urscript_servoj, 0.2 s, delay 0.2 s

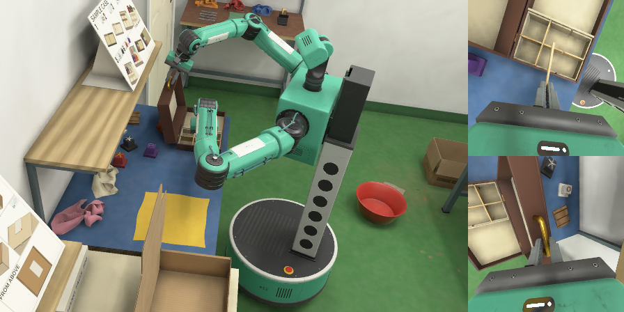R joints 116 5 -98 77 -81 78 -37, 652 98 1031, 34 11 -94, 89 29 35, 16. L joints 100 70 -94 136 94 -73 6, 425 232 879, 15 -27 -95, -88 -48 0, 3. Torso joints 482. Base. Camera -142 1690 2007, 22 -76 -61, -92 -36 13
servoj([2.0181, 0.0925, -1.7112, 1.3358, -1.4083, 1.3640, -0.6450]) # right
rq_move(218) # right
servoj([1.7524, 1.2156, -1.6474, 2.3805, 1.6492, -1.2765, 0.0971]) # left
rq_move(248) # left
set_torso([0.482])
set_base([0.000, 0.000, 0.0000])

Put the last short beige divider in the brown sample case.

servoj([2.0178, 0.0924, -1.7111, 1.3367, -1.4089, 1.3632, -0.6439]) # right
servoj([1.6923, 1.0808, -1.6570, 2.3726, 1.6053, -1.1942, 0.0590]) # left
rq_move(255) # left
